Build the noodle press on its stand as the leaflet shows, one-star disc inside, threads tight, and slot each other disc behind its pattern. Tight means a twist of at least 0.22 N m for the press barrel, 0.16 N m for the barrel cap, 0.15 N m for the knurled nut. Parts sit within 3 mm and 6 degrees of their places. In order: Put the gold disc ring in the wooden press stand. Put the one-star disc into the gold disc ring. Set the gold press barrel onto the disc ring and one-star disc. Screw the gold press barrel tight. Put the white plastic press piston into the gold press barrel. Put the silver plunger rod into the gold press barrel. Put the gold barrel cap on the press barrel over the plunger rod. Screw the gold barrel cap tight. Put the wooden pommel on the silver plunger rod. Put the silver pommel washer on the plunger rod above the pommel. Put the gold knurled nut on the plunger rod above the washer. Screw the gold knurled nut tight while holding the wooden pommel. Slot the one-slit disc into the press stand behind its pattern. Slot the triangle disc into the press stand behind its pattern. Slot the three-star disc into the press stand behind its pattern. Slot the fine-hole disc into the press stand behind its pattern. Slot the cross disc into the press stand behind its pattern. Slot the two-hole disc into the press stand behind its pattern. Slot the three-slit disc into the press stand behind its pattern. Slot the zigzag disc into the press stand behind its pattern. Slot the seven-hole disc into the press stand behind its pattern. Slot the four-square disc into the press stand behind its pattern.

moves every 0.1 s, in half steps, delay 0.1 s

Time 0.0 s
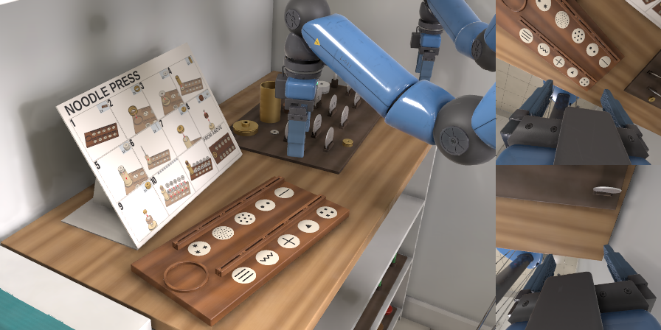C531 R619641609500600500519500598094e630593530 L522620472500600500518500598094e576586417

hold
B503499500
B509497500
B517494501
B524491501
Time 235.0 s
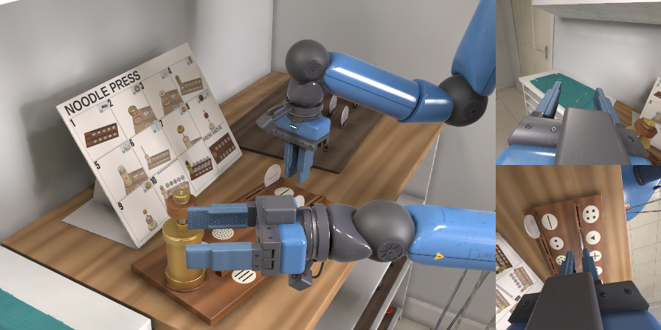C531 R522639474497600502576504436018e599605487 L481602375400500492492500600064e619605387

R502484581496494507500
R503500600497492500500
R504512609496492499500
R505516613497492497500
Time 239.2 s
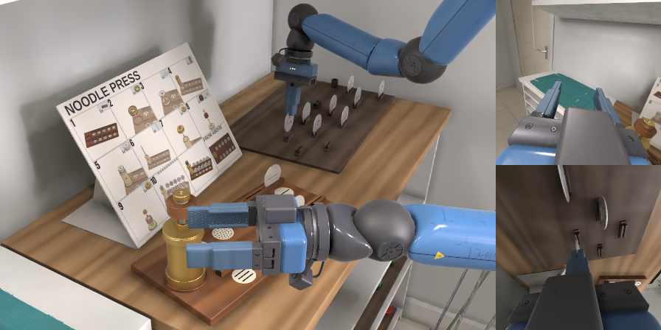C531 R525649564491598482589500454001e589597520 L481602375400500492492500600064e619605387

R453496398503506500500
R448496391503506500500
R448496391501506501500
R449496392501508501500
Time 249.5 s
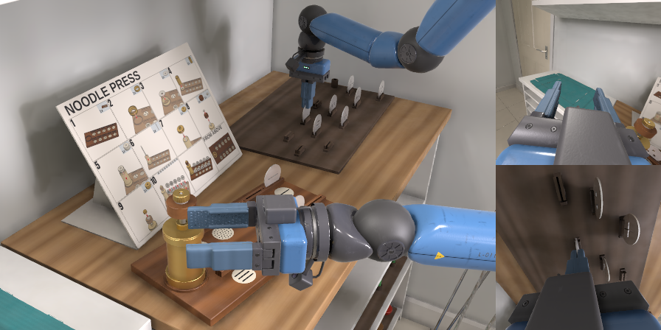C531 R539654590500600500589500455001e589594528 L481602375400500492492500600064e619605387

R492452485
R486464465500502500500
R470480432501504499500
R457494402503506500500
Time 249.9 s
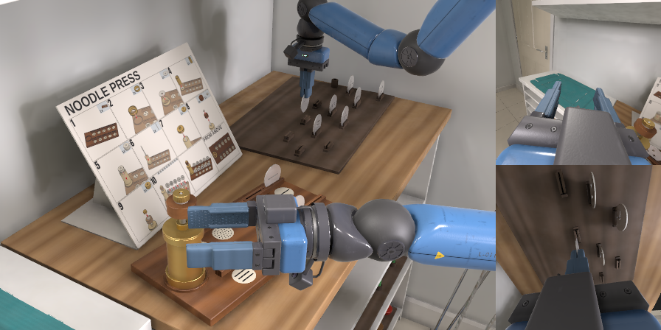C531 R536645585500600501589500454001e589595526 L481602375400500492492500600064e619605387

R449498389501506501500
R449500386501506501500
R451500388501506501500
R451500388501506501500
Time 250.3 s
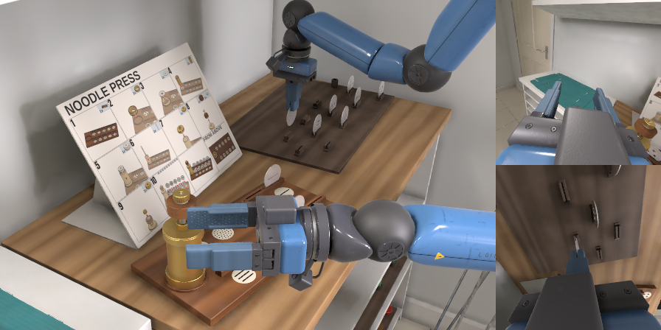C531 R525645561500600503587502450001e590599514 L481602375400500492492500600064e619605387

R449500389501506501500
R449500389501506501500
R449500389501506501500
R449500386501506501500
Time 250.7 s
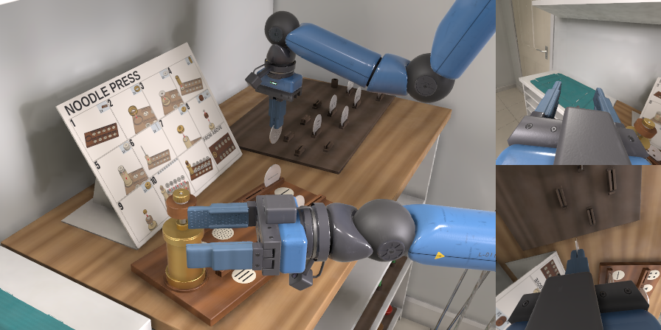C531 R516645539499600505584503447001e588601505 L481602375400500492492500600064e619605387

R451498388500506503500
R449498389500506503500
R449500389501506501500
R449500389501506501500
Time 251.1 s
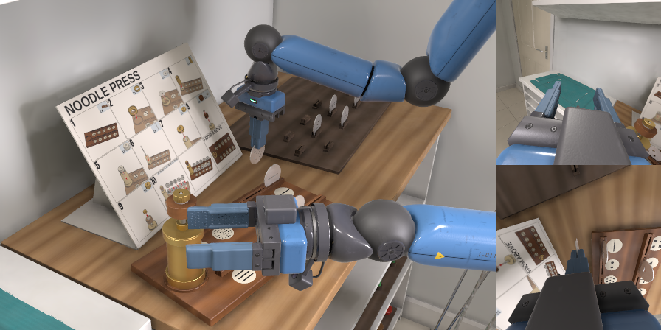C531 R505645515498600506582505443001e583599498 L481602375400500492492500600064e619605387

R448498388500506503500
R448498388500506503500
R451498388501506501500
R451498391501506501500
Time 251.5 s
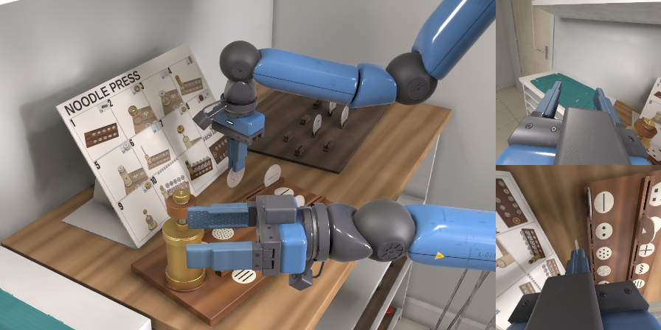C531 R492645487498600508579507438001e574595489 L481602375400500492492500600064e619605387

R454498399500506503500
R462500411500504503500
R475510442
R487518472500502500500
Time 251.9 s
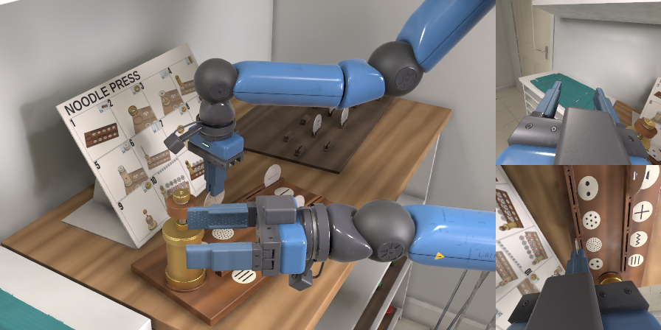C531 R483645466497599510576509436001e563587479 L481602375400500492492500600064e619605387

R497514492
R500504500499500501500
R500500503
hold
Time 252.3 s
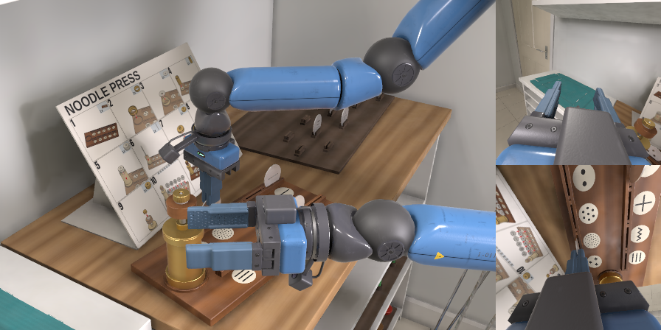C531 R482648464497600509576509435001e561584477 L481602375400500492492500600064e619605387

hold
hold
hold
hold
hold
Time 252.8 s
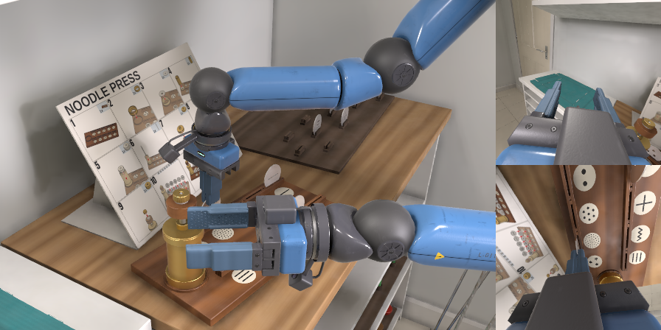C531 R481648464497600509576509435001e561584477 L481602375400500492492500600064e619605387

R501504501
R500508500
R501506499
R503502497
hold
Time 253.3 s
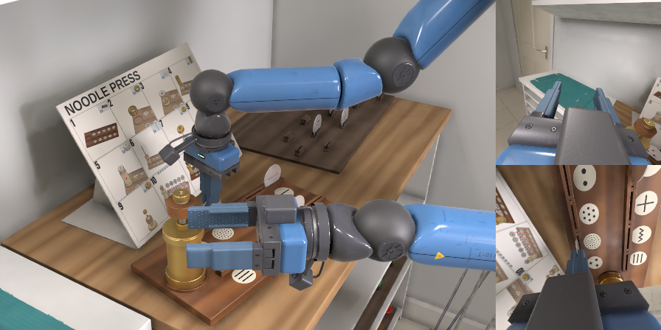C531 R482649464497600509576509435001e561584477 L481602375400500492492500600064e619605387

R504504498
R506504497499500499500
R506504497497500497500
R500504500495500493500
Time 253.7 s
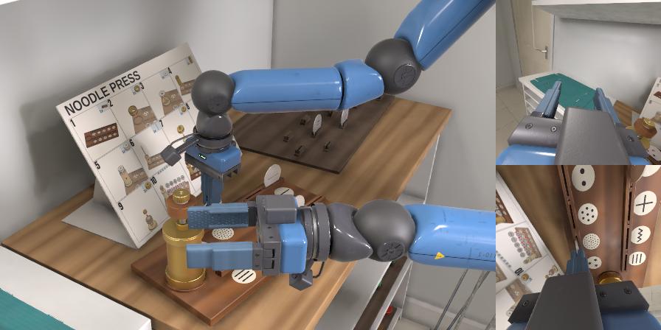C531 R482649463496599509576509435001e562585477 L481602375400500492492500600064e619605387

R496506502494500492500
R497508503494500492500
R497506503494500495500
R497506503496500496500
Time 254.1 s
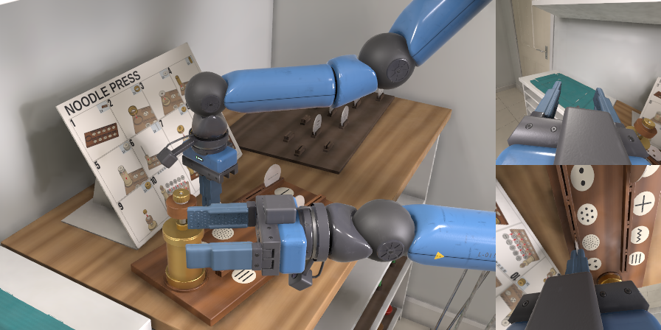C531 R482651464501600506576503435001e558582478 L481602375400500492492500600064e619605387

R497504503
R499500501500500500517
R500500500
hold
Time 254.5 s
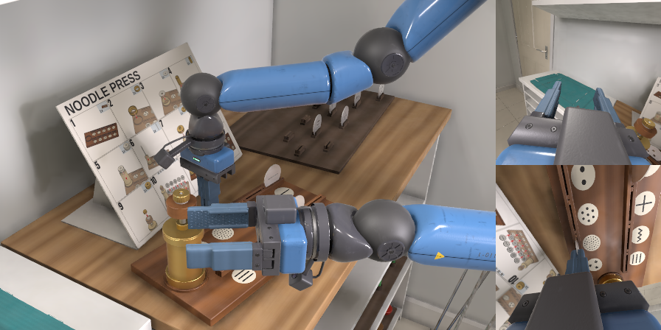C531 R481652464503600504576500435001e557580478 L481602375400500492492500600064e619605387

hold
hold
hold
hold
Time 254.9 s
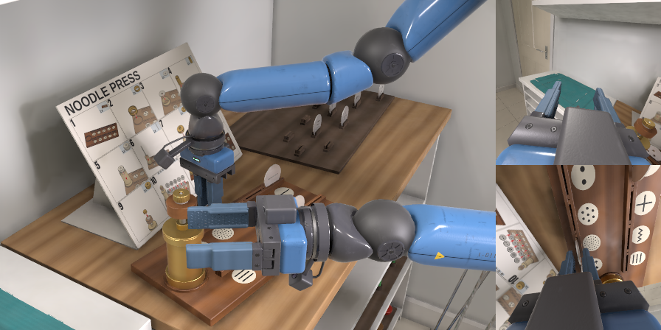C531 R481652464503600504576500435018e557580478 L481602375400500492492500600064e619605387

hold
R503476503
R506450508
R514446521
R524456536499498499500
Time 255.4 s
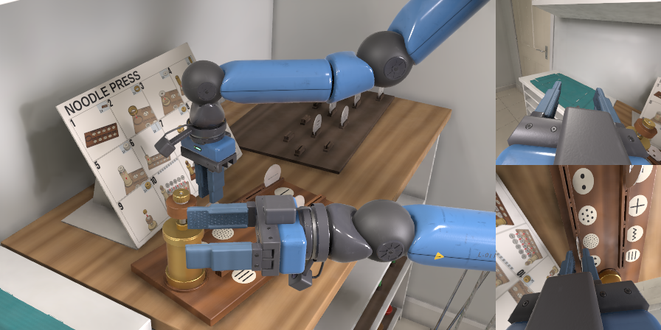C531 R482645466503600504576500435018e558582479 L481602375400500492492500600064e619605387

R543474560499496499500
R556490584500494500500
R565502595500494500500
R567504599500494500500
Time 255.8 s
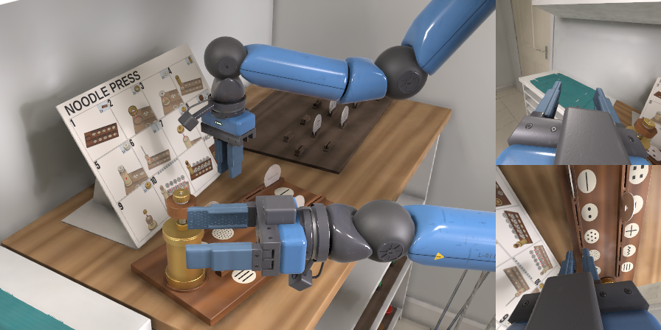C531 R492640480502600503578500438018e568591485 L481602375400500493493500600064e619605387

R567506599500494500500
R567506599499496499500
R568508597499496499500
R568508597500494500500
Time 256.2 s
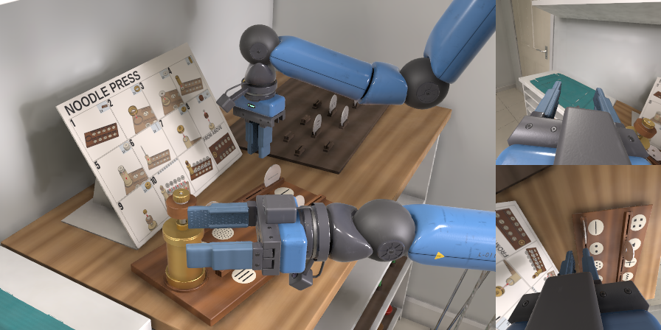C531 R505641499502600502580500440018e582599493 L481602375400500493493500600064e619605387

R567506599500494500500
R569506600500494500500
R569506600501494499500
R567506599501494499500
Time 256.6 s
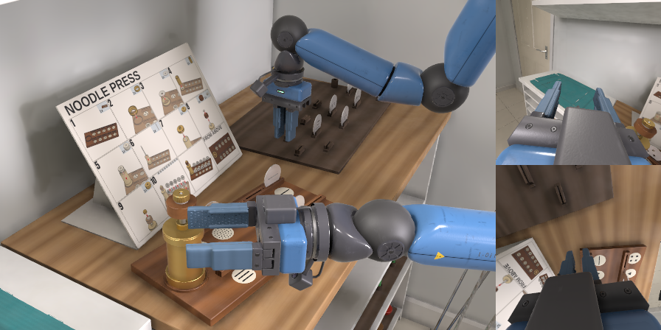C531 R521643523501600501583500444018e594603499 L481602375400500493493500600064e619605387

R566506597500494500500
R567506599500496500500
R567506599500496500500
R567506599500494500500
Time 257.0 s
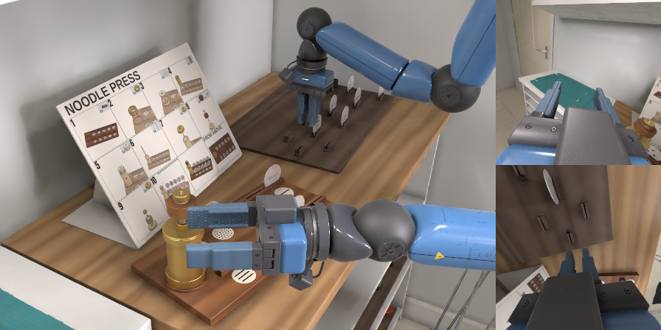C531 R536644544501600500585499448018e601605502 L481602375400500493493500600064e619605387

R567506599501494499500
R567506599503494500500
R566506600501494501500
R566504597500494500500
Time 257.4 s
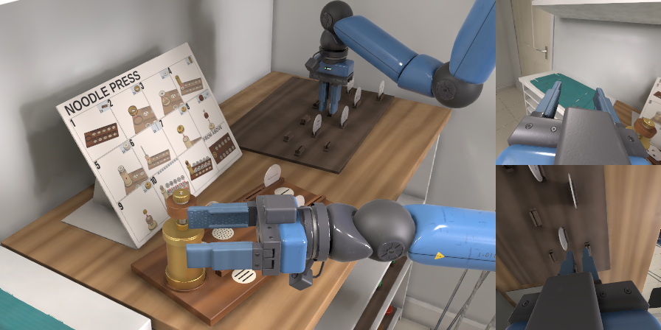C531 R551646566500600500587500452018e604604507 L481602375400500493493500600064e619605387

R561504591
R550506578500496500500
R532514551
R517522523
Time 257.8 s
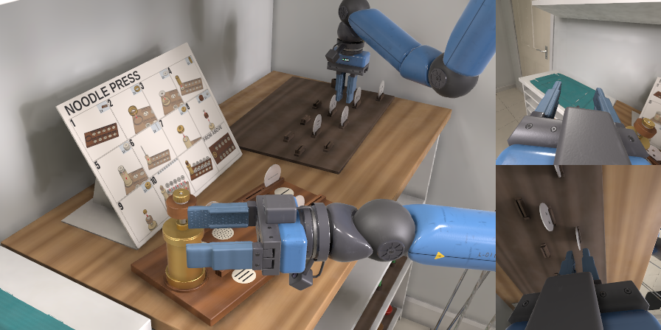C531 R563647584500600499589500455018e604602516 L481602376400500493493500600064e619605387

R506514508
hold
hold
hold
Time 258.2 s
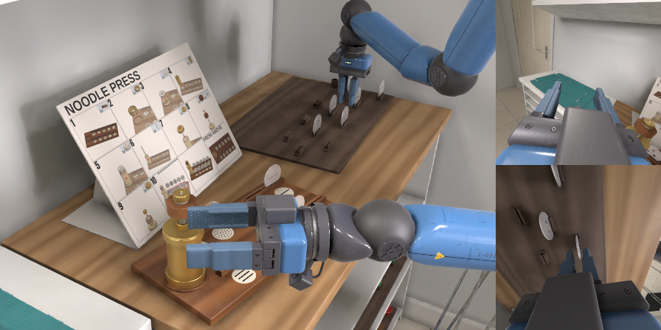C531 R564649585500600500589500455018e604602517 L481602375400500492492500600064e619605387

hold
hold
hold
hold
R499510499
